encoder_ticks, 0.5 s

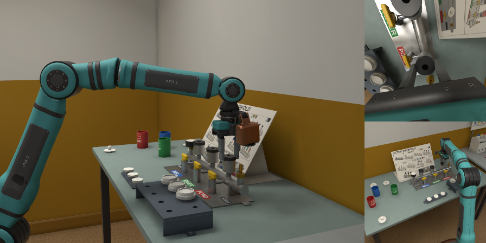R joints 13 19 80 0 82 69, 822 -183 124, -1 0 -100, 99 13 -1, 45. Camera 380 -1315 439, 24 96 -16, 97 -24 0
2200,2259,2953,2044,2982,2838,45

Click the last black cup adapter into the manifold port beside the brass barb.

2200,2264,2971,2043,2961,2839,35
